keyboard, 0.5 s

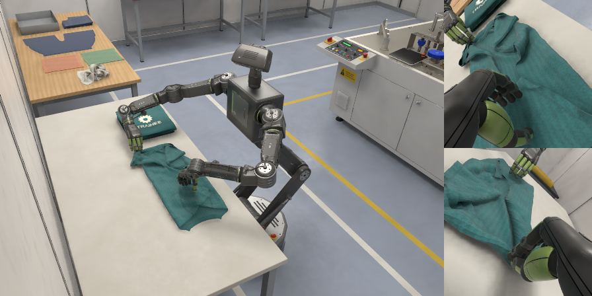R -424 1244 1720, 13 95 -27, 50 -30 -81, 0, tips 15 45 123, 22 50 126, 6 54 126, -13 53 122, -29 55 110. L -122 1230 1400, 0 100 0, 47 0 -88, 50, tips 14 -14 124, 21 -79 125, 4 -79 126, -13 -80 121, -27 -82 109. Base. Camera 1274, 1 58 81, 100 -2 0

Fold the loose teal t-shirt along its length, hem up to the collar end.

R> d2 r1 i7 e1 j4 z36 thumb -1 -23 5 index 0 16 1 middle -1 14 1 ring 0 11 -1 little 1 11 -1 L> a1 f2 w1 x1
